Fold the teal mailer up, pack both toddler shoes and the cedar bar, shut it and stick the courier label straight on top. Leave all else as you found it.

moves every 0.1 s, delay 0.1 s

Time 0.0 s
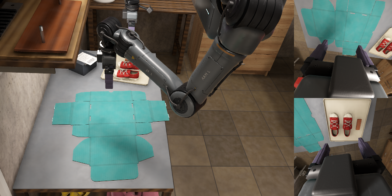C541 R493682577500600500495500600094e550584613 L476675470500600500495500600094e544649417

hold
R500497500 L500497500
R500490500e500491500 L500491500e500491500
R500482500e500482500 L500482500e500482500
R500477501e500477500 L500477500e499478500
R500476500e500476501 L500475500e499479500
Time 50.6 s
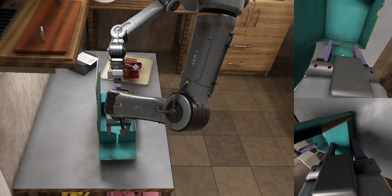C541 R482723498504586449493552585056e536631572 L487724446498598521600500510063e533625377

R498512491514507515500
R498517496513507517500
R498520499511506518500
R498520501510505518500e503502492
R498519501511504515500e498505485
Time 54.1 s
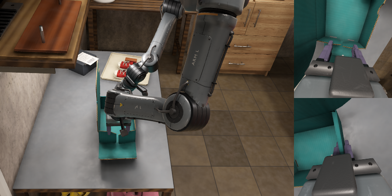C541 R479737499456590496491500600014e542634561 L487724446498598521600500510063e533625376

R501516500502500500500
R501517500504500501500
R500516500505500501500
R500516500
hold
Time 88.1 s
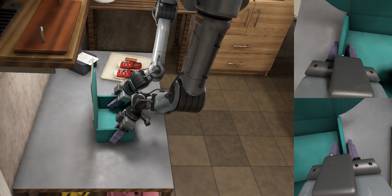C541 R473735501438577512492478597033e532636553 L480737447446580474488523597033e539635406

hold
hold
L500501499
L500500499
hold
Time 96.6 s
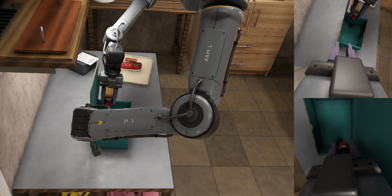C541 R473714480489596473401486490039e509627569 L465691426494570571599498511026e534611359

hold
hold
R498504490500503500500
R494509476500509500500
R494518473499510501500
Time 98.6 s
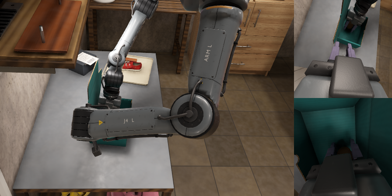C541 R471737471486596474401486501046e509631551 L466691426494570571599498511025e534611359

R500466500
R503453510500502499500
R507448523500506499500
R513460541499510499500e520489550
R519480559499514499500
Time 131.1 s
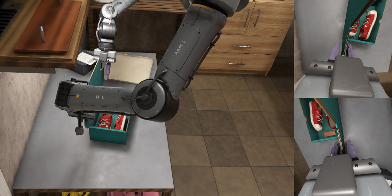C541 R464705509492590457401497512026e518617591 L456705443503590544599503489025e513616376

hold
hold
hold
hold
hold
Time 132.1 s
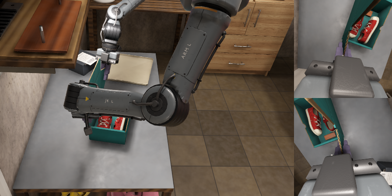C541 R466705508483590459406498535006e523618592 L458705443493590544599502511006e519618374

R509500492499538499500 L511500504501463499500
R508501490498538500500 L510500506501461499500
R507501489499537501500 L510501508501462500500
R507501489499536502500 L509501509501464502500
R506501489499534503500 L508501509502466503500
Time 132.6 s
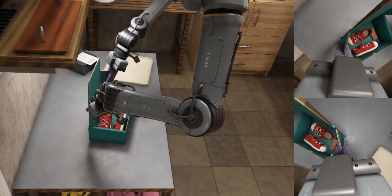C541 R470705505461589476445498584006e542623586 L463705445468589532572501569006e542623373

R505502489499533504500 L508501510503467503500
R505502489498532505500 L507502510503469504500e516509518
R505503489498529506500 L507503509504471506500
R504504490499523508500 L507504507504476508500
R505505492499517510500 L507504505504483509500
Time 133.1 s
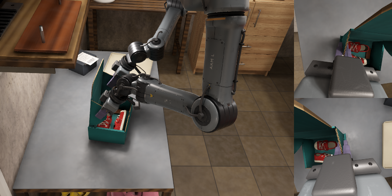C541 R473706499447585503504500600006e546632564 L467706450448585510519501598006e554629383

R507506495500511514500 L508506503504490513500
R509509497502505518500 L509508501504496517500
R511511498503501520500 L511511499503499520500
R510512499503500522500 L510512499503500521500
R508513499503500522500e510501469 L509512499503500521500
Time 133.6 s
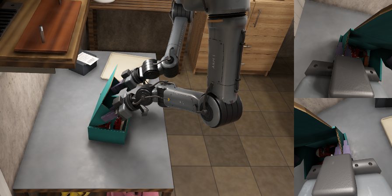C541 R478710497424563514522505598006e551635551 L472710451423563505502495600006e559631390

R507512499504500521500e511499458 L507512499503500520500
R506509499503500515500e508497463 L506509500502500514500
R503504499 L503504500501500506500
hold
hold
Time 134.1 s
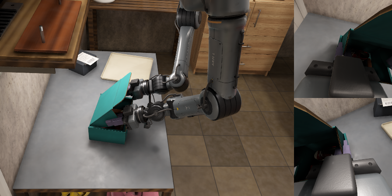C541 R480715497410541515520507598006e556634535 L475715451409541506504493600006e562634400

R500500499500500500513
hold
hold
hold
hold
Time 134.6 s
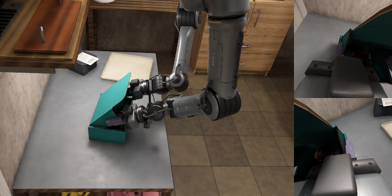C541 R480715497410541515520507598020e556634535 L475715451409541506504493600006e562634399

R511495499e512497502
R528487497e530492504
R533485502497494497500e536489529
R526487510493486493500e528486565
R518487519491480491500e520480584
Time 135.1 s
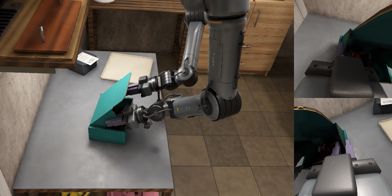C541 R491710497411545508513510599019e566631541 L475715450409541506504494600006e562634399

R513486520487476487500e514470592
R509482522484473484500e506458594
R503466515480476480500e492452588
R499449505478482474500 L499500500
R497440496478486471500
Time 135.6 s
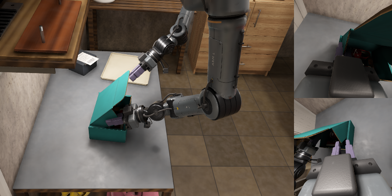C541 R496696506436564457480540590019e569613588 L475715451409541506504494600006e562634400

R497439493479488471500
R497454476485491477500
R495475452492495487500
R493490437496498494500
R493496437
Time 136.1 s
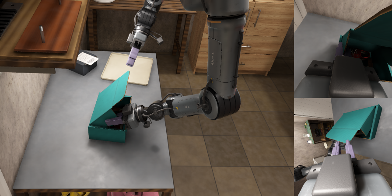C541 R494673490472568432489568573019e548603607 L475715451409541506504494600006e562634400

R493498449500500500500
R495499461
R501506477
R507516491
R508515499
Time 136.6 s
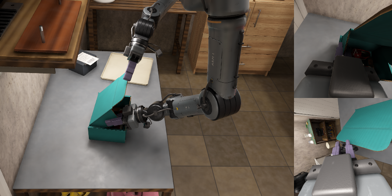C541 R493674469472568432489568572019e548622586 L475715450409541506504494600006e562634400

R504507501
hold
hold
L501499500501500500537
hold
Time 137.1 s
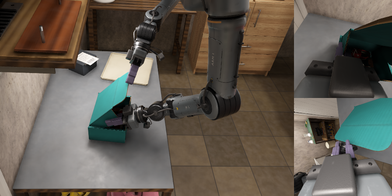C541 R495677469472568432489568572019e550622585 L475715451409541506504494600006e562634400

hold
hold
hold
L500500500
hold
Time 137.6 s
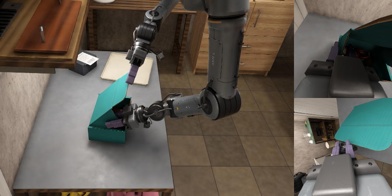C541 R495677469472568432489568572019e550622585 L475714451409541506504493600037e562634400

hold
L500500500
L512495498
L529487495e515493483
L535483484501503493500
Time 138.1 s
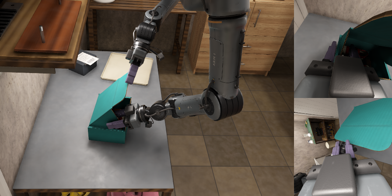C541 R495677469472568432489568572019e550622585 L478713450409541506504493600043e563633399

L529482472504506483500
L511485465505509477500
L492491467506510474500e473460429
L479496471505510473500e459461441
L466501482501507476500e455476467
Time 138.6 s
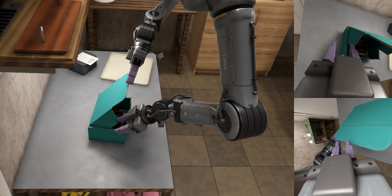C541 R495677469472568432489568572019e550622586 L486706436431569522512481597043e564618366

L454505495498504478500
L445507504496502479500
L442507504495502480500
L443508510494501480500
L449511522493501480500
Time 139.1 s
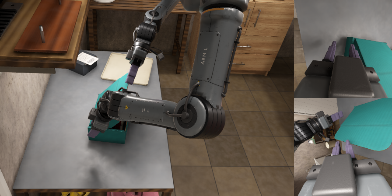C541 R495677469472568432489568572019e550622585 L460709433465591522510480597043e538616363

L462514539492501481500
L483516554491500485500
L499518562491500488500e461504575
L505520563491500490500e467497578
L502517557492500491500
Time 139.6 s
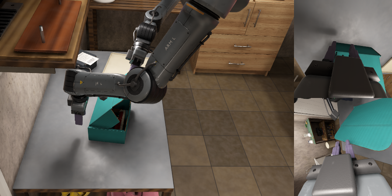C541 R495677469472568432489568572019e550622585 L447718458494599509507492599043e507623399

L503513548493500493500
L503509531495500495500
L502505513
hold
hold
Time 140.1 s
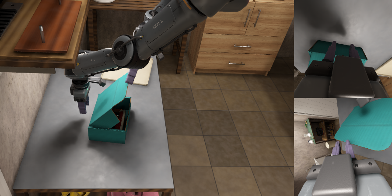C541 R495677469472568432489568572019e550622585 L447723477504600500506500600043e496617430

L500500500
L504502500
L512505498500501500500
R501503500500499504500 L517506497500502500500
R504507501502497512500 L515505498
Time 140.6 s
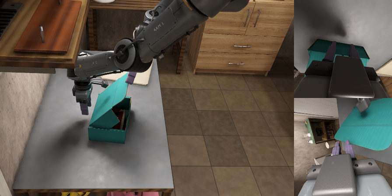C541 R495677469472567432488568572019e550622586 L451725476504600500508500600043e498619429

R507511501503497518500 L509503499
R509513500503498520500
R510516500503500520500 L503501499
R509521500504502519500
R507525500507504517500
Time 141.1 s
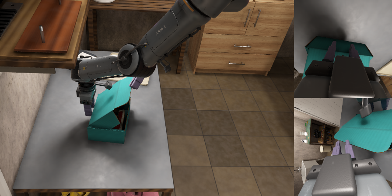C541 R500683469453557432465558573017e559621584 L454725476503600500508499600043e501621426

R503528500509506513500e514509474
R498529500508508508500
R493527501507508504500
R493523501507506502500
R493519501506505501500
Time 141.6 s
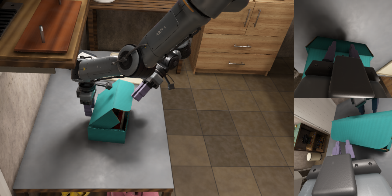C541 R502696468438555444464543583019e567625571 L454726476503600500508500600043e501621425

R494514501504504500500 L501495501
L498484501
R499502500 L504474501
L521467499e514511478
L535467495
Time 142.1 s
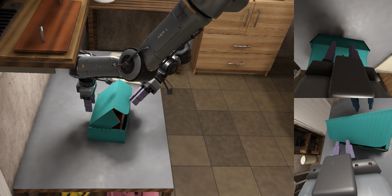C541 R499702468435558451468537587019e568627565 L456717476503600500508499600043e502622422

L538473494
R498506500501501500500 L531483496
R493518500502503499500 L519496498
R488525501502503499500 L512507498
R489523500501502500500 L509510498
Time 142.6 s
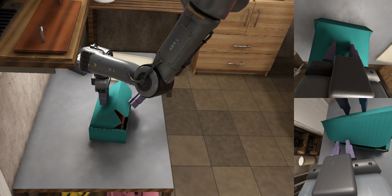C541 R498707469434560454470536589019e567628563 L470707475502600501508499600043e514629414

R490518501 L508510498
R491514501 L508511498
R492511500 L507511498499500499500
R496507500 L507512498
R500504499 L506512498
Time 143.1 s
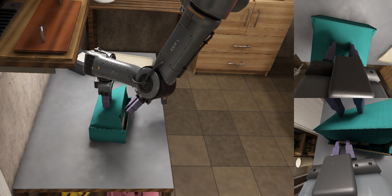C541 R495717469434560455471535589019e564630557 L473711474503600500508499600043e516630412

R503502499 L505511498
R509501498 L504510498
R520498497 L503508499
R523497496 L502506499
R514498498
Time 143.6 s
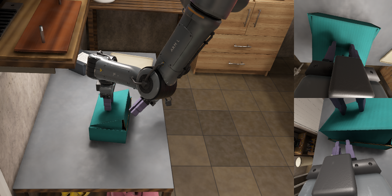C541 R501717468434560455471535589019e566630556 L475714474503600500508500600043e516630412

hold
hold
hold
R514493517501500500500e506493519 L503507500500499500500
R523487537503499500500 L506512500
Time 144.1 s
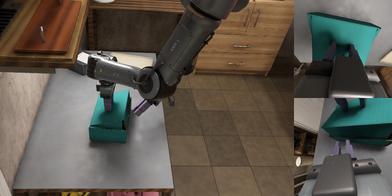C541 R504717469433560455471535589019e568629556 L475714474503600500508500600043e516630412

R510490555513495501500 L507515501500499500500
R484494562524491504500 L505515500
R464497564530489505500 L500514499
R458500564532488505500 L499513500
R455501563533488505500 L499508500
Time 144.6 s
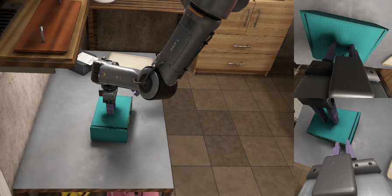C541 R498713500435570470457498590019e566622577 L477722474504600500507500600043e516630411

R455500563534488505500e473498521 L498501500500500500500
R455499563534488505500e472498518 L492488500
R455499563533488505500e473497515 L481474501500500501500
R455499562533489505500e474498512 L463473504500500503500
R456500563531490505500 L451480506500500504500
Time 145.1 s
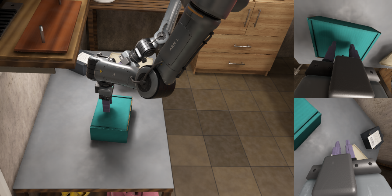C541 R472713534430571500443443559019e551620588 L471715475502600500507500600043e515629412

R462505561523492503500 L453485505501500503500
R471512558513495501500 L464489504501500502500e477486510
R481514547506498501500 L481494502
R488512534
R495508517
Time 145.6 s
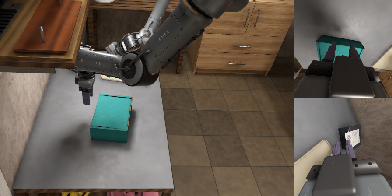C541 R454717564425565514442425532019e541618594 L452709476498600501507499600043e503623418

R499503505
hold
hold
hold
hold
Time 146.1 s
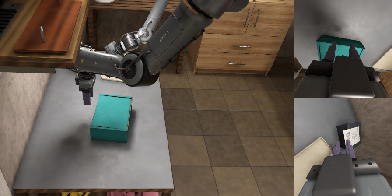C541 R453718566425565513441426532019e540617594 L453709476498600501507500600043e503623418

hold
R500500499
hold
hold
hold
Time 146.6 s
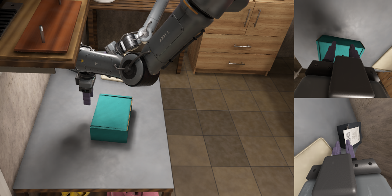C541 R453718566425565513441426532019e540617594 L453709476498600501507500600043e503623418

R490503505500500500530
R481506511
R480505512
R485503509
R488502507
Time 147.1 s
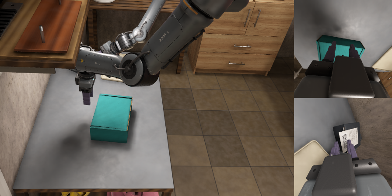C541 R446720570425565513442426532035e536618593 L452709476498600501507500600043e503623417

R489502507
R493501505
hold
hold
R500500500
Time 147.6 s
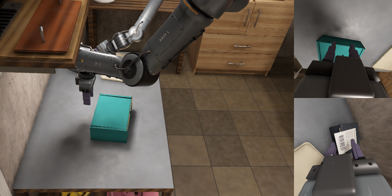C541 R442721572425565513441426532049e534619593 L453709476498600501507500600043e503623418

hold
hold
hold
hold
hold
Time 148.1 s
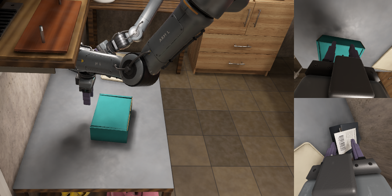C541 R442721572425565513441426532049e534619593 L453709476498600501507500600043e503623418

R499500500500500500460
R500500500500500500460
R500500500500500500460
hold
hold
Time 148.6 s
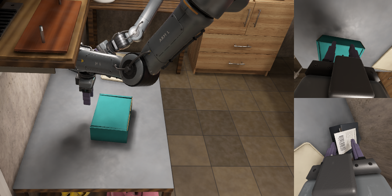C541 R442721572425565513441426532044e534619593 L453709476498600501507500600043e503623418

R500499500500500500462
R497498502
hold
hold
hold
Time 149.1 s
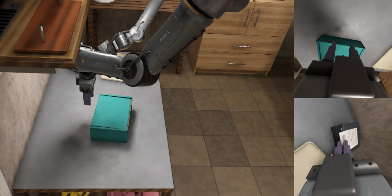C541 R444721571426566513441426533009e534618593 L453709476498600501507500600043e503623418

hold
R496504503
R498502502
R501498500
R505493497
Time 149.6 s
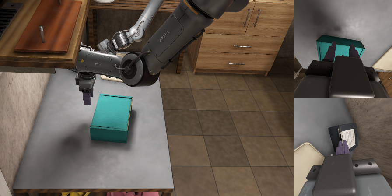C541 R442719572424564514443425532001e535618593 L452709476498600501507500600043e503623418

R511485494
R514478492
R515472492
R518467489
R522465487e508480518
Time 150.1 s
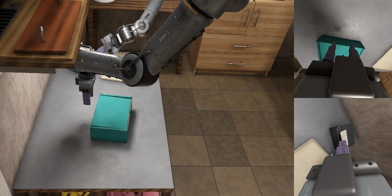C541 R449708568425565514441426532000e538612600 L452709476498600501507500600043e503623418

R518472489
R508487495
hold
R499500500
hold
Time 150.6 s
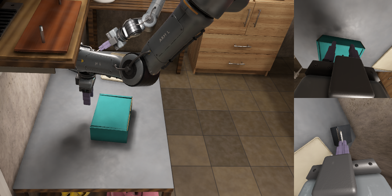C541 R456698564425565513441426532000e541606605 L453709476498600501507500600043e503623418

hold
R508499480500496500500
R517499458500492500500
R524500443500489500500
R526499438500488500500
